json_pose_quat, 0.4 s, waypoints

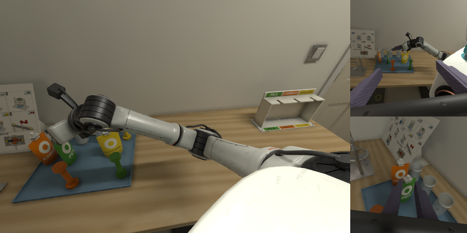R 642 -31 1060, 79 32 -52, 37 -93 0, 27. L 149 272 1325, 68 -65 -34, -61 -76 25, 128. Base. Head -43 36. Camera 134 -60 1371, 59 -55 -59, -68 -73 0
{"right": {"position": [0.642, -0.031, 1.060], "rotation": [0.093, -0.856, -0.166, -0.480], "gripper": 0.027}, "left": {"position": [0.149, 0.272, 1.325], "rotation": [0.283, 0.793, -0.203, 0.500], "gripper": 0.128}, "base": [0.000, 0.000, 0.000], "head": [-0.752, 0.627]}

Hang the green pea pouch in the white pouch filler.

{"right": {"position": [0.694, -0.009, 1.029]}, "left": {"position": [0.149, 0.273, 1.325]}}
